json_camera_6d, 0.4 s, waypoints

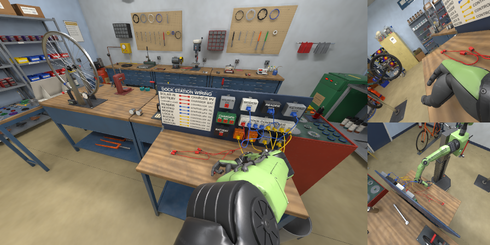R 181 300 680, -64 69 -33, -72 -38 58, 17, tips 15 25 124, 16 69 125, 7 43 74, -10 40 66. Base. Head -60 36. Camera 702, 0 -81 -58
{"arm": {"position": [0.181, 0.300, 0.680], "rotation": [-0.274, -0.608, -0.746, -0.720, -0.385, 0.578], "gripper": 0.017, "thumb": [0.015, 0.025, 0.124], "index": [0.016, 0.069, 0.125], "middle": [0.007, 0.043, 0.074], "ring": [-0.010, 0.040, 0.066]}, "base": [0.000, 0.000, 0.000], "head": [-1.044, 0.620]}

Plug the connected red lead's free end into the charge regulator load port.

{"arm": {"position": [0.217, 0.284, 0.749], "rotation": [-0.495, -0.431, -0.755, -0.604, -0.453, 0.655], "gripper": 0.016, "thumb": [0.015, 0.025, 0.124], "index": [0.015, 0.069, 0.125], "middle": [0.007, 0.043, 0.074], "ring": [-0.010, 0.040, 0.066]}, "base": [0.000, 0.000, 0.000], "head": [-1.043, 0.620]}
